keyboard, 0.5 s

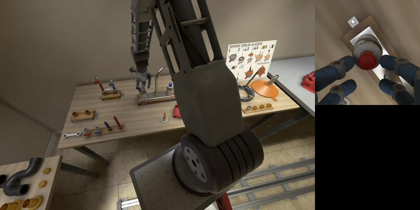R -88 576 564, 0 100 0, 41 0 91, 32, tips 19 -24 147, 18 24 146, -18 24 147, -18 -24 146. Base. Head -28 54. Camera 721, 0 81 59, 100 0 0

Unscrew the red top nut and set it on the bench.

> a16 s9 e62
